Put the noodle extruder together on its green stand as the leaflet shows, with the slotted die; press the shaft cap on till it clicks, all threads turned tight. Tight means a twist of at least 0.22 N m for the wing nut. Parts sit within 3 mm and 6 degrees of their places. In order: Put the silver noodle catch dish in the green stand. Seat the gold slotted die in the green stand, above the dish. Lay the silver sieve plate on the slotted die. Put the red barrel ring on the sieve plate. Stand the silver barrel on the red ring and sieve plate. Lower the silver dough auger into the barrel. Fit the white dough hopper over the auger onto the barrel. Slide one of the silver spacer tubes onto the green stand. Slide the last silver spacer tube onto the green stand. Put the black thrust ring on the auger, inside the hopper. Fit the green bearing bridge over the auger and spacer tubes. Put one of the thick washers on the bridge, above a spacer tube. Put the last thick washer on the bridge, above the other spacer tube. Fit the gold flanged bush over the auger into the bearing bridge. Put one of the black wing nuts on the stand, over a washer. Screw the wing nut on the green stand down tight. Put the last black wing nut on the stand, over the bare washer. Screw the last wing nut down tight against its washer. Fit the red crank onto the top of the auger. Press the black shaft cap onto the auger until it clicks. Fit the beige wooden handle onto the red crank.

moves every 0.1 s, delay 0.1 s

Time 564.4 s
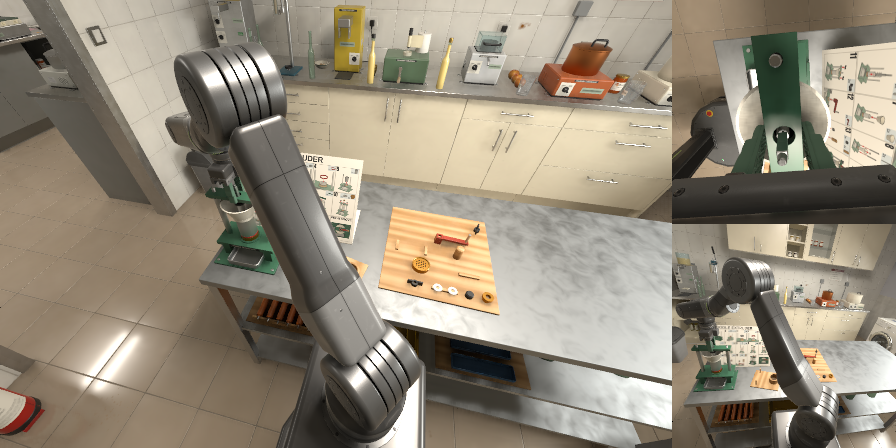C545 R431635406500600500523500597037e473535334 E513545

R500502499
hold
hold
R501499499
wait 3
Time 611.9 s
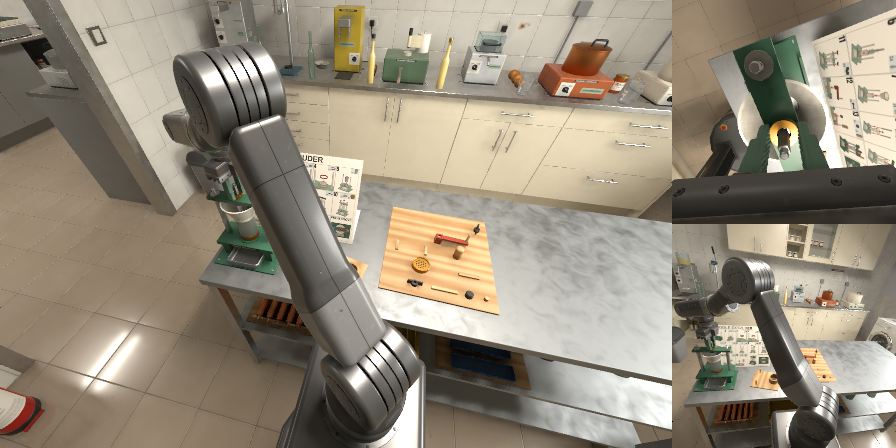C545 R431632406500600500545500589029e473534333 E513545

R501503500
R501503499
R501503499
R501504499500500499500
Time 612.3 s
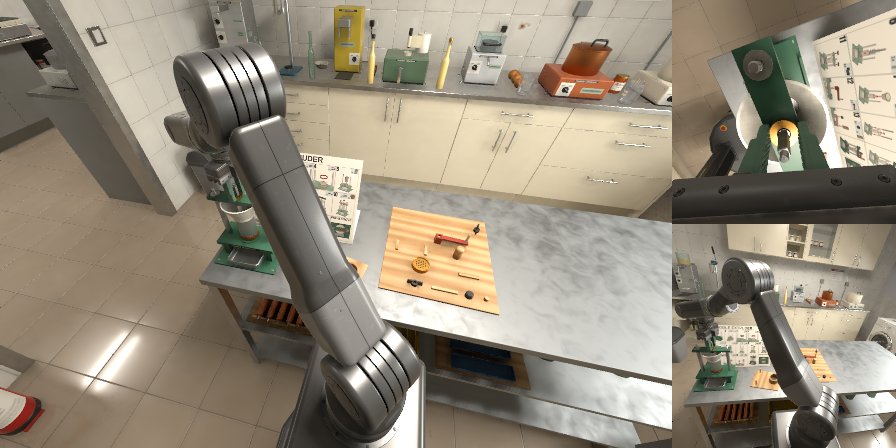C545 R431633406500600500545500589029e473535333 E513545

hold
R501504499
R501504499500500500500
hold
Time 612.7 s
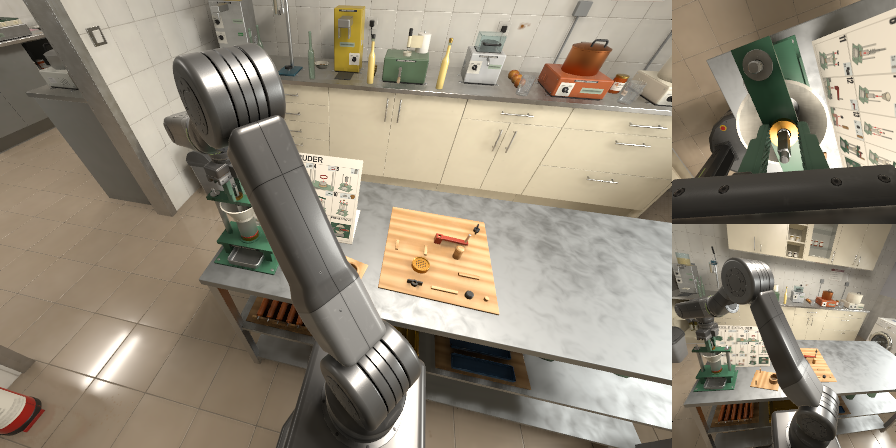C545 R431633406500600500545499589029e473535334 E513545

R501503499
R501499500500500500500
hold
hold
hold
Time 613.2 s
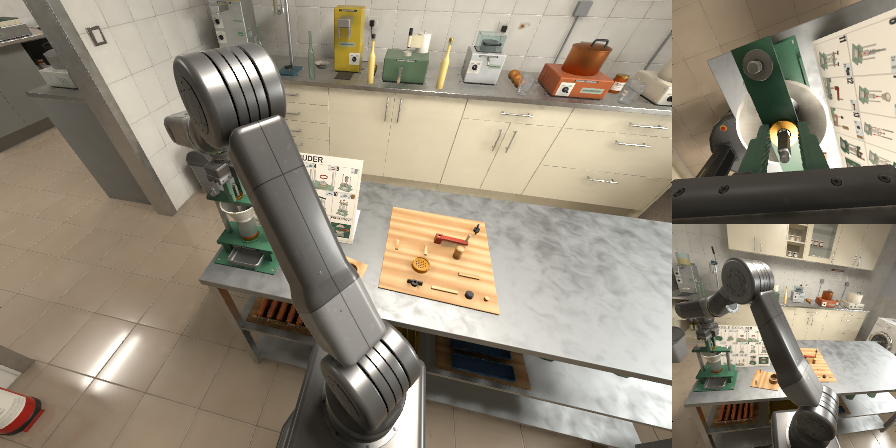C545 R431633406500600500545500589029e473535333 E513545

hold
R501500499500500500513
hold
hold
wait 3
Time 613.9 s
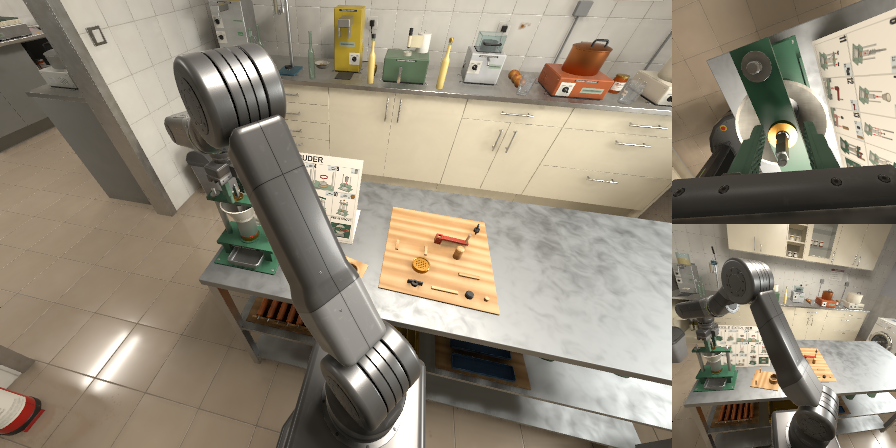C545 R431633406500600500545500589042e473535333 E513545

R501487499
R501474499
R501461498
R503456498
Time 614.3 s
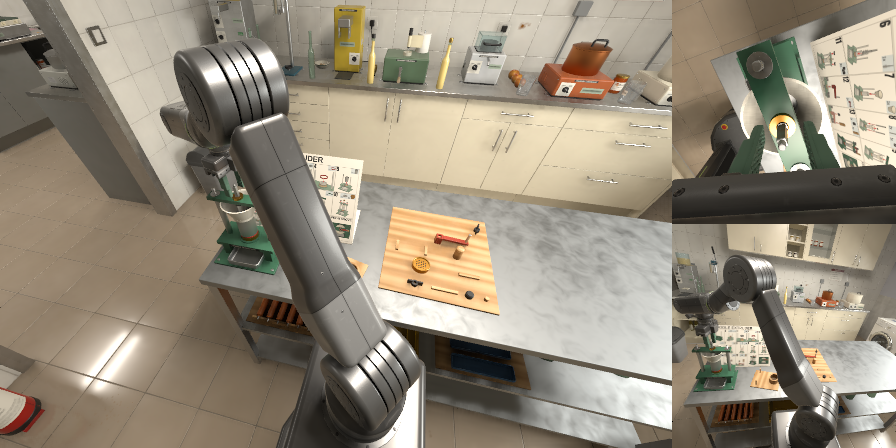C545 R431624406500600500545500589042e475532331 E513545

R510460496
R521472493500499500490
R534490490500498500500
R545506487500498500500
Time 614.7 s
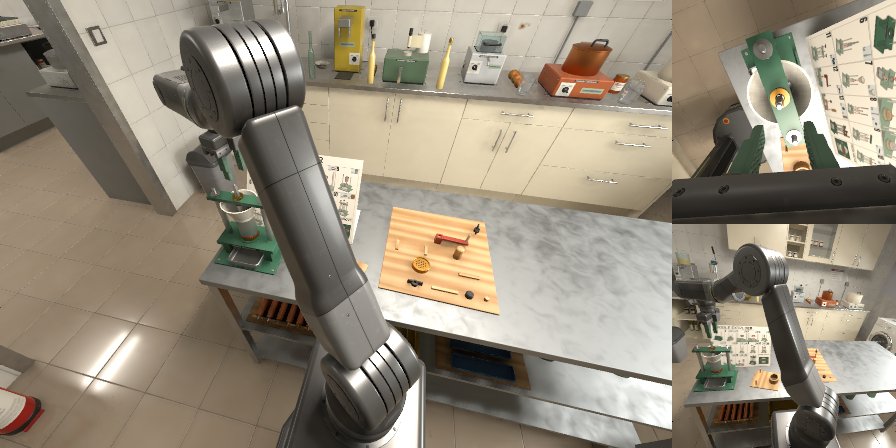C545 R440612404500600501544500590038e483526325 E513545

R554518484500498500500
R558523483500498500500
R560525483500497500500
R560525482500497500500
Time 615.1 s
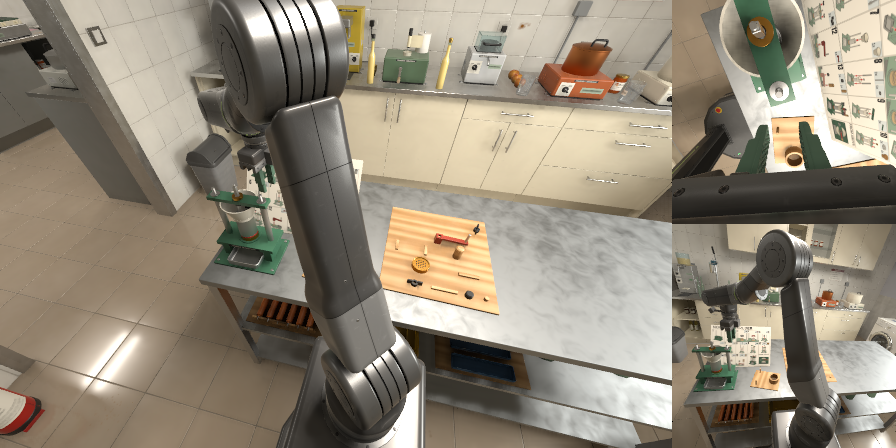C545 R464621397499600500541500591032e494520320 E513545

R560525482500498499500
R560525482500498499500
R560525483500497500500
R560524483500497500500
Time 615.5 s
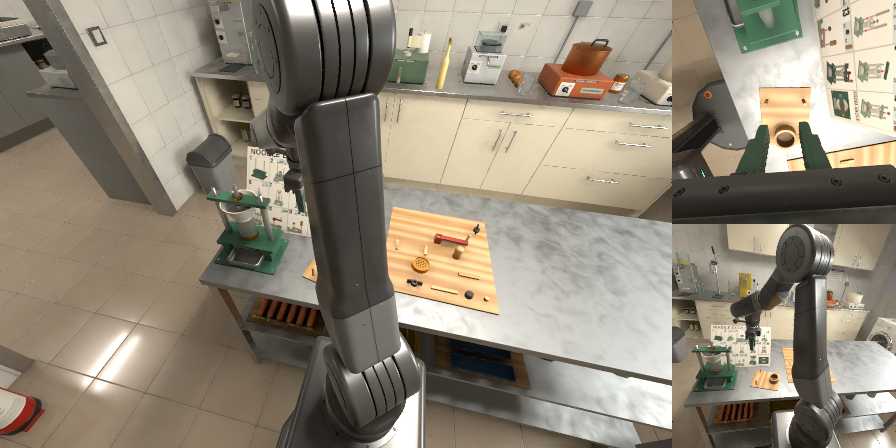C545 R490633389499600500537500593032e503518317 E513545

R560524483500497499500
R559525483
R559526483500498499500
R560526483500497499500
